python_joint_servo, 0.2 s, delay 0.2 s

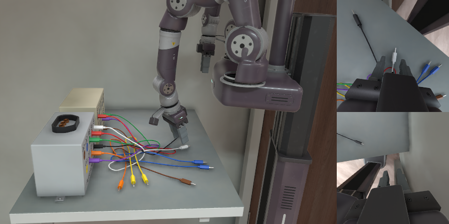R joints 44 1 20 148 12 11 -73, 198 -311 233, 4 2 -100, 29 -96 -1, 25. L joints -17 16 78 81 50 24 -171, 249 59 51, -26 -25 -93, -67 74 -1, 42. Torso joints 856. Base. Camera 131 1083 524, 15 -93 -34, -98 -17 4
right.servo_j([0.771, 0.018, 0.342, 2.580, 0.209, 0.189, -1.276])
right.gripper.move(0.025)
left.servo_j([-0.292, 0.277, 1.370, 1.408, 0.878, 0.418, -2.981])
left.gripper.move(0.042)
torso.move(0.856)
base.move(0.000, 0.000, 0.000)

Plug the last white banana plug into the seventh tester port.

left.servo_j([-0.311, 0.261, 1.392, 1.411, 0.908, 0.389, -2.977])
left.gripper.move(0.030)
